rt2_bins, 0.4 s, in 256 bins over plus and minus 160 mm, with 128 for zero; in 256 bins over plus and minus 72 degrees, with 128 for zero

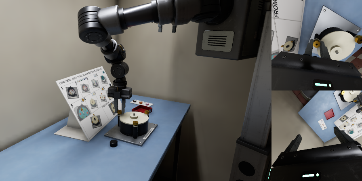R 457 -22 488, 0 0 -100, 0 100 0, 110. L 415 349 95, 0 0 -100, -81 -58 0, 23. Base. Camera -319 884 479, 72 -63 -29, -65 -76 2

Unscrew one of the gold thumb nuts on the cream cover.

0 128 128 128 128 128 128 0 128 128 128 128 128 217 255 128 128 128
